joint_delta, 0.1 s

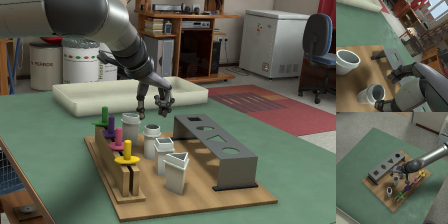R joints 104 38 67 109 -119 -52 65, 520 -18 121, 0 0 -100, 94 34 0, 46, tips 13 11 104, 20 69 105, 5 69 105, -8 34 55. Torso joints 784. Base. Camera 223 -959 432, 32 90 -30, 95 -32 6

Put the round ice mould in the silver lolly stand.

R491486496503462467579501t500499500i500500500m500500500r500500500 B500500500
